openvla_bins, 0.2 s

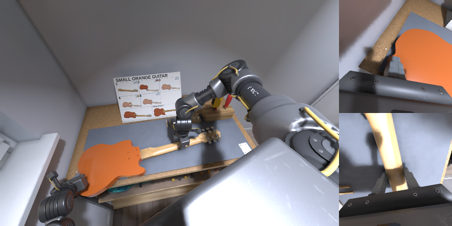R 67 184 799, 1 66 75, 28 72 -63, 45. L -432 298 644, -31 -3 95, 90 -33 29, 0. Base. Camera 749, 0 -66 -75

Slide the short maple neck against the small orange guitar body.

113 131 125 128 128 128 81 128 128 128 128 128 128 0 128 128 128
